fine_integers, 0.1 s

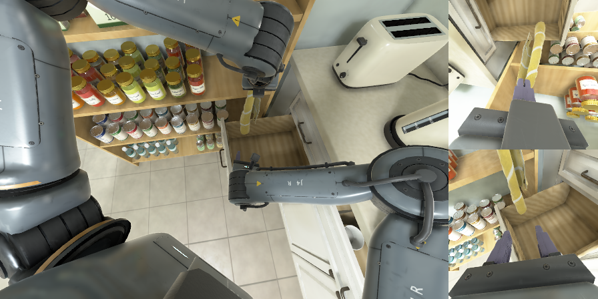R 427 58 831, 74 30 -60, 37 -93 0, 50. L 596 126 1023, 51 8 -86, -37 92 -14, 2. Base. Head 31 69. Camera 208 29 1429, 31 19 -93, 52 -85 0
42687,5763,83149,-26226,-4970,-13028,5019,59627,12571,102337,-5469,25447,-449,175,0,0,0,5480,12013

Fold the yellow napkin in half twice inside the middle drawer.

42707,5732,83164,-26225,-4969,-13030,5019,59697,12526,102354,-2104,26010,431,0,-4,-2,1,5475,12011
